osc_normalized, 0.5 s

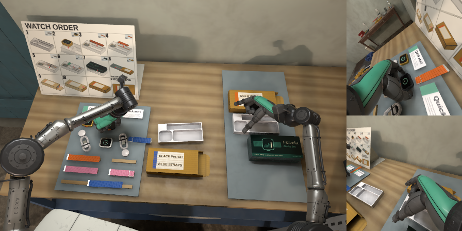R 617 -355 110, -14 62 -77, 98 20 -1, 66, tips 15 -8 124, 15 101 125, 7 43 75, -10 40 66, -22 39 60. L 604 139 24, 1 0 -100, 15 -99 0, 35, tips 15 -13 125, 15 -82 125, 6 -44 75, -10 -41 66, -22 -39 60. Base. Camera 186 -154 907, 47 4 -88, 6 -100 -2

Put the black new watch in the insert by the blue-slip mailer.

[0.000, 0.000, 0.000, 0.000, 0.000, 0.000, -0.36, 0.000, 0.000, 0.000, 0.000, 0.000, 0.000, 0.000, 0.000, 0.000, 0.000, 0.000, 0.000, 0.000, 0.000, 0.000, 0.000, 0.000, 0.000, 0.000, 0.000, 0.000, 0.73, -0.005, -0.038, 0.001, -0.002, 0.023, 0.001, 0.000, 0.000, 0.000, 0.000, 0.000, 0.000, 0.000, 0.000, 0.000, 0.000, 0.000, 0.000]
